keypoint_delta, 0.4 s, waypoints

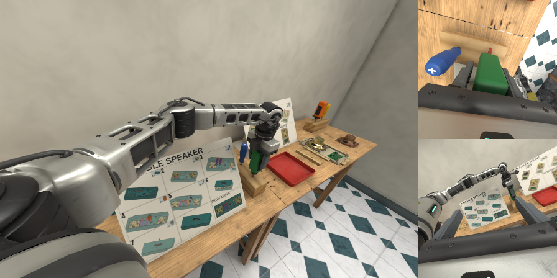R 327 157 -41, -51 7 86, 84 25 48, 110. L 196 392 418, 1 100 1, 46 1 -89, 56. Base. Head 34 34. Camera 560, 0 56 83, 100 0 0

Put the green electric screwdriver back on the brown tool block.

R500500500 L500492499 B500500500 E501500
